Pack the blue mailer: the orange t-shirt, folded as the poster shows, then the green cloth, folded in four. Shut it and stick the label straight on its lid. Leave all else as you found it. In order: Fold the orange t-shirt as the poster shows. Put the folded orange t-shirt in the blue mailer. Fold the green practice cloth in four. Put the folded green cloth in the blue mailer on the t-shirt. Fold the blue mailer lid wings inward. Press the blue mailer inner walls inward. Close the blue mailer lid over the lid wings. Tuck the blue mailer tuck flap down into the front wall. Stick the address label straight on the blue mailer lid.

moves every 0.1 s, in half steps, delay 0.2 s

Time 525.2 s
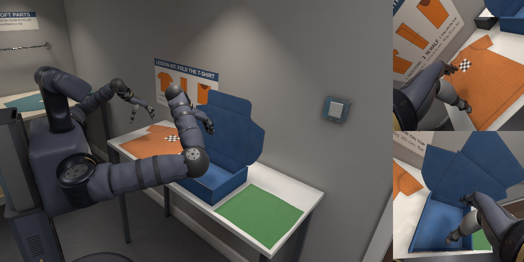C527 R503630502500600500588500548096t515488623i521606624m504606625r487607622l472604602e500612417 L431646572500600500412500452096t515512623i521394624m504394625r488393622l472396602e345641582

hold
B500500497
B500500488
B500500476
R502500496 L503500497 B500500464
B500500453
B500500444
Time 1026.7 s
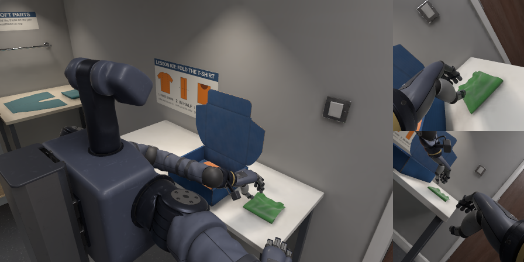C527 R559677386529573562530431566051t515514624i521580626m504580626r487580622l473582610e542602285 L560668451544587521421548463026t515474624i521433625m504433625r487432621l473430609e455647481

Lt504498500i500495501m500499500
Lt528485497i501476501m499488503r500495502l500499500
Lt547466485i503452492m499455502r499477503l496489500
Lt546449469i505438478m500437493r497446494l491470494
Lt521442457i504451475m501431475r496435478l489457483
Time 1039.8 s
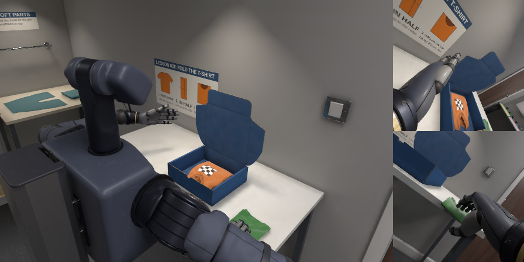C527 R536686413538572559539430560055t515512624i521582626m504582625r487583622l473584610e565635324 L468629531581510442442501418038t571411584i525364606m504353608r483358601l460378586e357627485

Lt441577523i498519509m499526509r503521512l509515513
Lt452545506i499509504m500515503r502516507l507511508
Lt476522497m500507501r501513505l503504503
Lt492508498l501502501
R501500501 Lt496504499
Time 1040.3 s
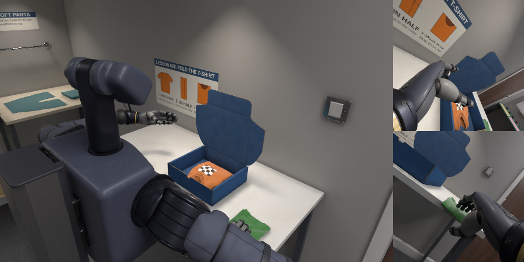C527 R536686413538572559539430560055t515512624i521582626m504582625r487583622l473584610e565635324 L468629531581510442442501418096t519509624i521395624m504392625r487389620l471395601e357627485

R504500507 Lr500501500l501501501
R506500513 Ll501500500
R509498516
R510496518499500499500
R510496518
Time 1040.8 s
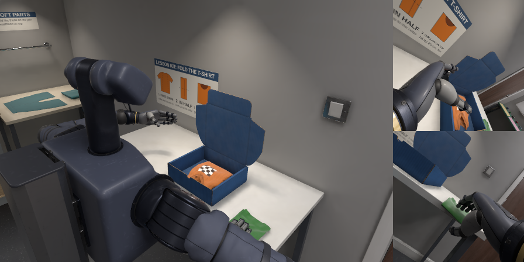C527 R538686416538572559539430560055t515512624i521582626m504582625r487583622l473584610e566635325 L468629532581510442442501418096t515512623i521394624m504393625r487393622l472397603e357627485

R513496518r500499500
R513496515
R512496513
R511496512
R508494509t500503500i500499500m500499500r500498500l500498500
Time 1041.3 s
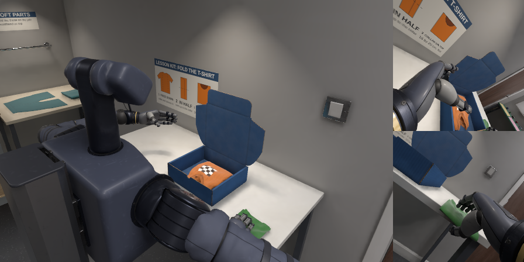C527 R541685420538572558539431560055t515512624i521582626m504582625r487582622l473584610e566634327 L468629532581510442442501418096t515513623i521394624m504393625r487393622l473399604e357627485

R503488503t501507500i500496500m500498500r500494500l500494500
R500484500t500501500i500499500m500499500r500495500l500495500
R500482497t500509499i500495499m500497499r500495500l500495500
R499480496t500507499m500497499r500496500l500496500
R497480497t500508500i500496500m500497500
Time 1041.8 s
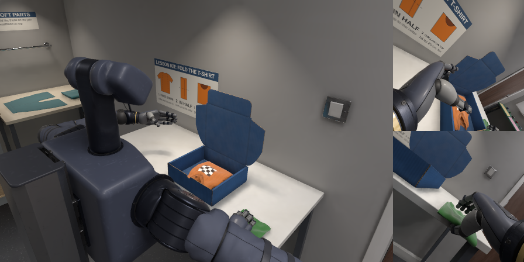C527 R542681421538572558539431560048t515516624i521579625m504580625r487577622l473579610e567632326 L468629531581510442442501418096t515513623i521394624m504393625r487393622l473399604e357627485

R499482499t500505500i500497500m500497500r500497500l500497500e504490499
R500484497t500504500i500497500m500497500r500497500l500497500e504488499
R500488500t500504499i500496500m500496500r500496500l500496500
R503494503t500499500i500499500m500498500r500498500l500499500
R506498503t500501501i500496501m500496501r500497500l500497500
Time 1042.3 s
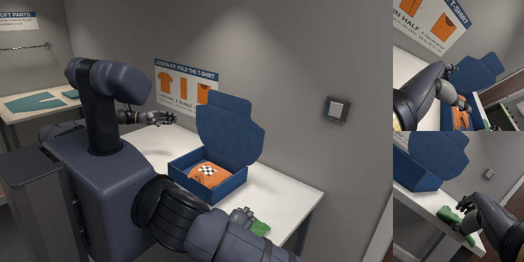C527 R542677421538572558539431560034t515525624i521573625m504575625r487571622l472573610e567630325 L468629532581510442442501418096t515513623i521394624m504393625r487393622l473399604e357627485

R506502503m500496500
R504504504t500502500i500496500m500495500r500496500l500496500
R503504503t500503500i500495500m500495500l500497500
R503504500t500505500i500494500m500495500r500495500l500495500
R500506497t500504500i500495500m500495500
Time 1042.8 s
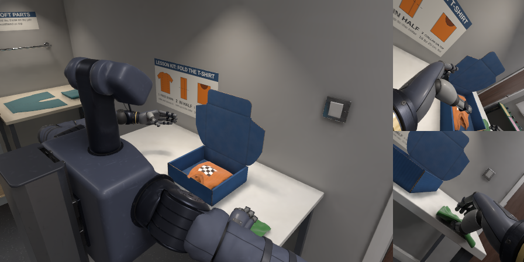C527 R543677422538572558539430560027t515526624i521568625m504569625r487567622l472569610e568630325 L468629532581510442442501418096t515513623i521394624m504393625r487393622l473399604e357627485

Rt500504500i500494500m500495500r500495500l500494500
R497504497t499504500m500495500
R497504497i500495500m500495500r500495500l500495500
R497504497t500504500m500495500
R497504497t500504500i500494500m500495500r500494500l500494500
